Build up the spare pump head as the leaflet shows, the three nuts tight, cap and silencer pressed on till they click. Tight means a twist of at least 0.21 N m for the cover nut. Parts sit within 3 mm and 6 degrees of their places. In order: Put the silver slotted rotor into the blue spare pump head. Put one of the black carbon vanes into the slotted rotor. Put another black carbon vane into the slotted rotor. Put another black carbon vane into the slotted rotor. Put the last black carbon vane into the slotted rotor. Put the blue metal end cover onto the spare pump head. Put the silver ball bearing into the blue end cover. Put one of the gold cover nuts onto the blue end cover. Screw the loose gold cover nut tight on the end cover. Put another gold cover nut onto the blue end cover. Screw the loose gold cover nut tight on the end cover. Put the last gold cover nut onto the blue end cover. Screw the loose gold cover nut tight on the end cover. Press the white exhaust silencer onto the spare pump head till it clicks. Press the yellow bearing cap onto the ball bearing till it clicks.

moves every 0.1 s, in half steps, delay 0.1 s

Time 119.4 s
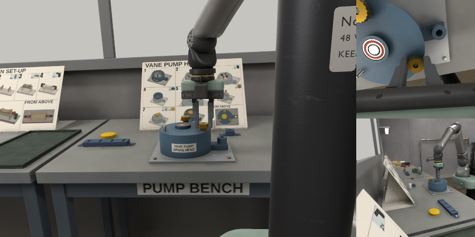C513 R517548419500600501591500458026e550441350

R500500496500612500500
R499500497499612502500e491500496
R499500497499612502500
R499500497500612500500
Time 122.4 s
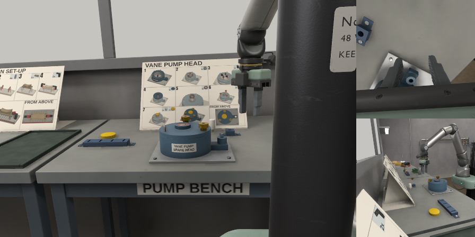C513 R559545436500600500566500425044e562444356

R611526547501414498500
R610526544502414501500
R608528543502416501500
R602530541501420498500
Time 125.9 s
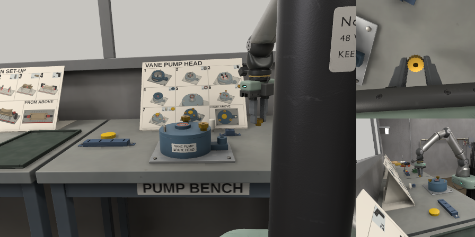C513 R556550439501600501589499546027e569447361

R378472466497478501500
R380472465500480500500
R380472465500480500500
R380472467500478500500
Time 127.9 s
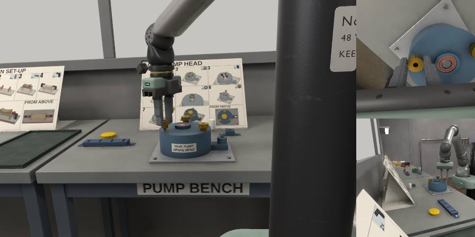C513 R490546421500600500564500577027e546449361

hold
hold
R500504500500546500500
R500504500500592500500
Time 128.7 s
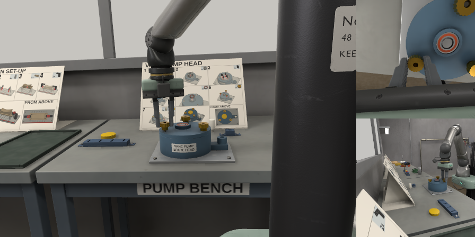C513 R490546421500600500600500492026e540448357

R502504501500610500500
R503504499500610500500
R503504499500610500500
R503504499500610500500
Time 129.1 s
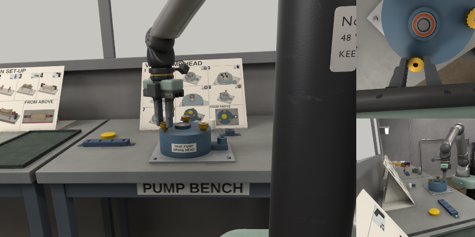C513 R490547421500600500562500421026e535447354

R503504499500608500500
R501504498500608500500
R501504498500610500500
R501504498500610500500
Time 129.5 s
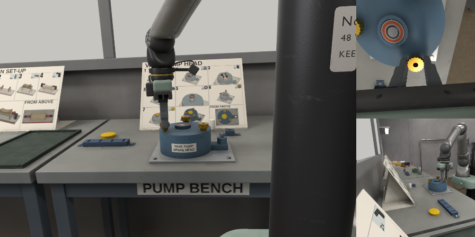C513 R490547421500600500484500401026e531447351

R501504498498610499500e484502491
R501504498498602499500
R501504498500562500500
R501504498500522500500
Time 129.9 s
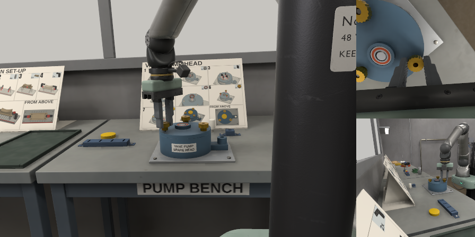C513 R490547421500600501426500433026e528447349

hold
hold
R501504498498452499510
R500502500498404499509
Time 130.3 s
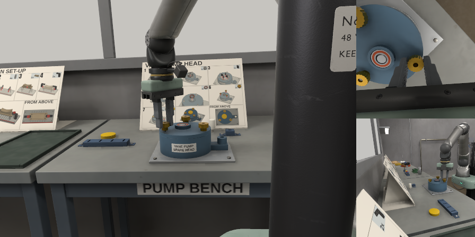C513 R490547421500600500435500424035e528447350

R500502500500388500500
R500500500500388500500
R500500500500388500500
R499500502500388500500
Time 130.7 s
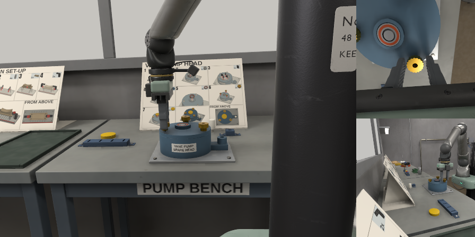C513 R490547421500600500515500401035e533447353

R500498500500386500500
R500500500500386500500
R500500500500388500500
R500500500498388499500
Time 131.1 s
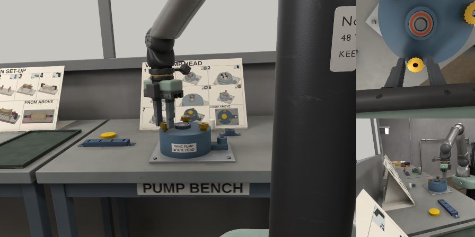C513 R490547421500600501585500447035e537447355

R500500500498388499500
R500500500500388500500
R500500500500388500500
R500500500500388500500
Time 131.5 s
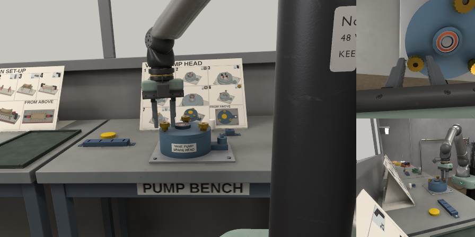C513 R490547421500600500595500530035e542448359

R500500500500388500500
R500500500500386500500e528508521
R500502500500386500500
R502500501500388500500
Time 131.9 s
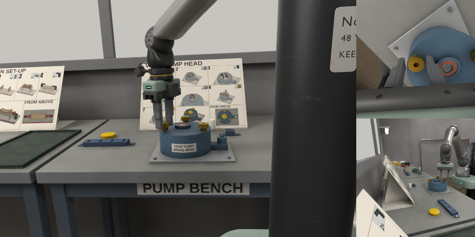C513 R490547421500600500538500592035e548450363

R501500498500388500500
R500500500500388500500
R500500500500388500500
R500500500500388500500
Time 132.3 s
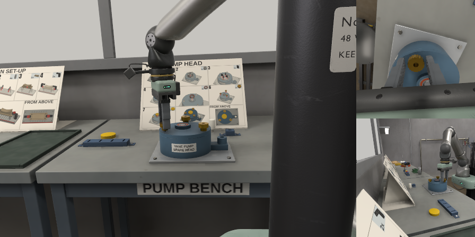C513 R490547421500600500455500589035e553452367

R500502500500388500500
R499500502500388500500
R500500500500388500500e531522528
R500500500500388500500
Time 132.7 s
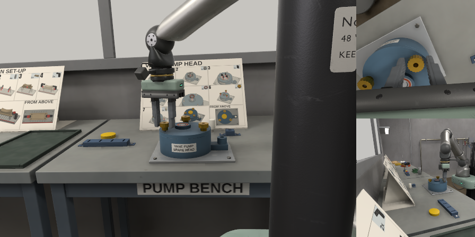C513 R490547421500600500403500524035e559456372

R500500500500388500500
R500500500500386500500
R500502500500386500500
R500502500500404500500
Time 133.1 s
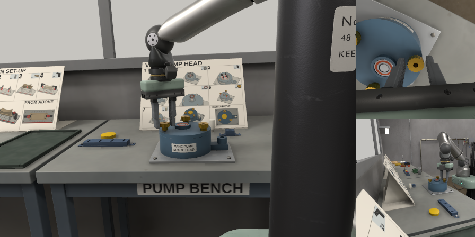C513 R490547421500600500419500441035e565461378

R500500500500486500500
R500500500500572500465
R498500499500610500500
R500500500500616500500
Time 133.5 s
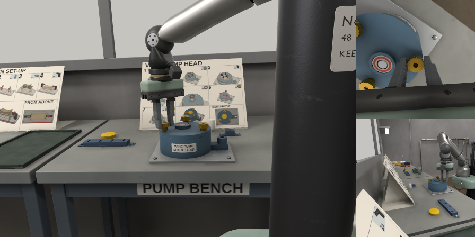C513 R490547421500600500405500468027e563459376

R500500500500616500500
R500500500500616500500e477480477
R500500500500618500500
R500500500500618500500
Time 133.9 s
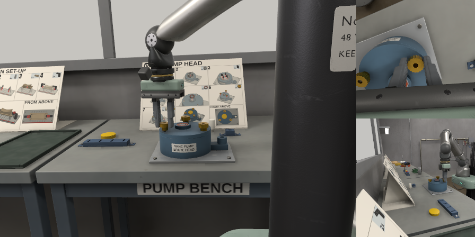C513 R490547421500600500416500554027e557454371

R500500500500616500500
R502500501500616500500
R502500501500616500500
R503500499500616500500
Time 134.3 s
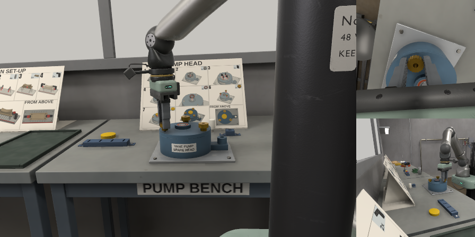C513 R489547421500600500489500599027e550451365

R501500498500616500500
R501500498500616500500
R501500498498616499500
R501500498498616499500
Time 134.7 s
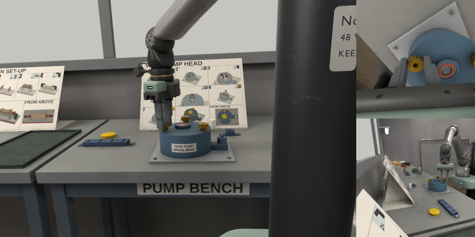C513 R489547421500600500570500571027e545449361

R501500498500616500500
R501500498500616500500
R501500498498616499500
R501500498498616499500
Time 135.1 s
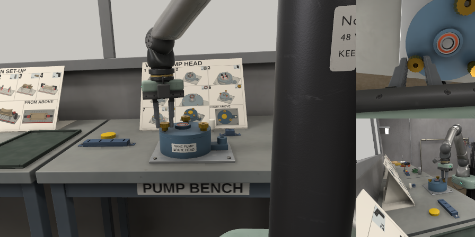C513 R490547421500600500600500490027e539448357

R501500498500614500500
R501500498500616500500
R501500498500616500500
R501500498500616500500e485500489
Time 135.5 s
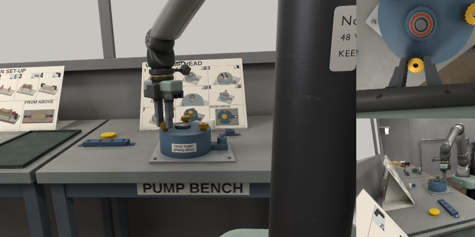C513 R490547421500600500555500417027e534447354

R501500498500616500500
R500500500500616500500
R500500500500616500500
R500500500500608500500
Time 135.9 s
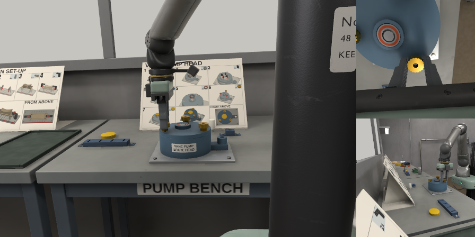C513 R490547421500600500470500405027e530448351

R500500500500566500500
R500500500500522500500
hold
hold
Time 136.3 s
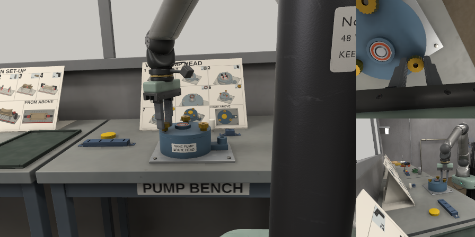C513 R490547421500600500443500418027e529448350

R500500500500450500510
R500500500500402500508
R500500500500386500500
R500500500500384500500
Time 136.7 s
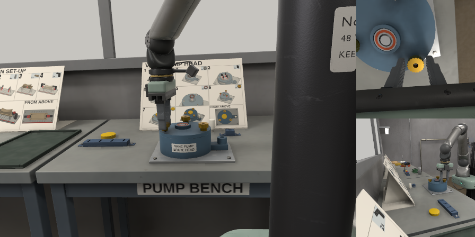C513 R490547421500600500498500400035e532447352

R500500500500382500500
R500500500500384500500
R500500500500384500500
R500500500500384500500
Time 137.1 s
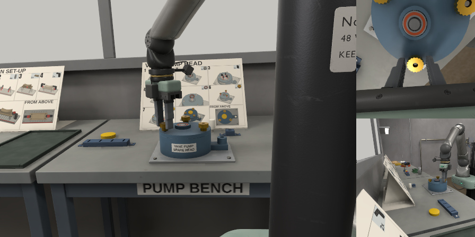C513 R490547421500600501577500436035e537447355

R500500500498384499500
R500500500498384499500
R500502500500384500500
R500500500500384500500
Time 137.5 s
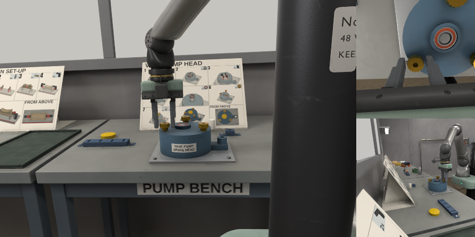C513 R490547421500600500598500520035e541448358

R500500500500384500500e528506521
R500500500500384500500
R502500501500384500500
R500500500500384500500
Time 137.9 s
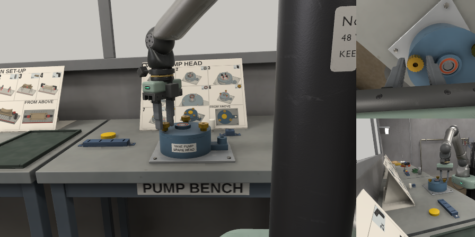C513 R490547421500600500546500589035e547449363

R500500500500384500500
R500500500500384500500
R500500500500384500500
R500500500500384500500
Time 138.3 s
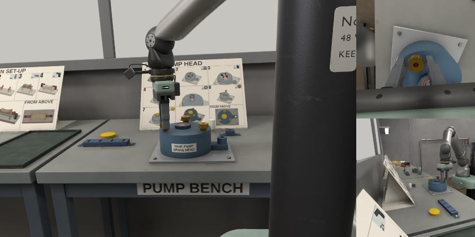C513 R490547421500600500460500592035e552452367

R500500500500384500500
R500500500500384500500
R500502500500384500500e531522528
R500500500500384500500
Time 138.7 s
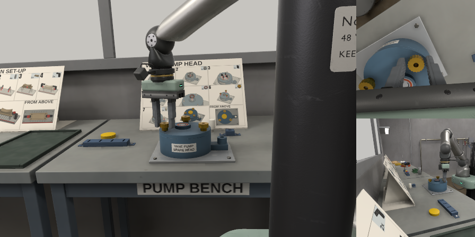C513 R490547421500600500404500527035e559456372

R500500500500384500500
R500500500500384500500
R500502500500386500500
R500500500500402500500
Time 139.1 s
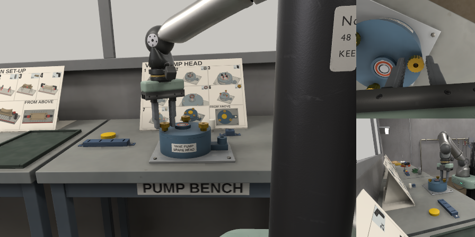C513 R490547421500600500418500442035e565461378

R498500499500482500500
R500500500500570500465
R498500499500610500500
R500500500500618500500e478476475
